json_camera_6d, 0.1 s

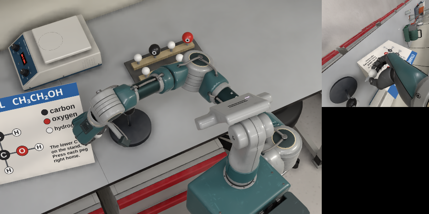R -194 77 1506, 11 4 99, -82 56 7, 23, tips 15 25 124, 24 64 126, 6 62 126, -10 43 57, -22 41 52. Camera 1528, -1 -56 -83
{"arm": {"position": [-0.194, 0.077, 1.506], "rotation": [0.558, 0.824, -0.099, -0.823, 0.565, 0.066], "gripper": 0.023, "thumb": [0.015, 0.025, 0.124], "index": [0.024, 0.064, 0.126], "middle": [0.006, 0.062, 0.126], "ring": [-0.010, 0.043, 0.057], "little": [-0.022, 0.041, 0.052]}}

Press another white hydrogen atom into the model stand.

{"arm": {"position": [-0.194, 0.092, 1.536], "rotation": [0.620, 0.784, 0.029, -0.762, 0.593, 0.260], "gripper": 0.008, "thumb": [0.016, 0.032, 0.123], "index": [0.023, 0.059, 0.124], "middle": [0.006, 0.060, 0.125], "ring": [-0.010, 0.042, 0.056], "little": [-0.021, 0.041, 0.052]}}
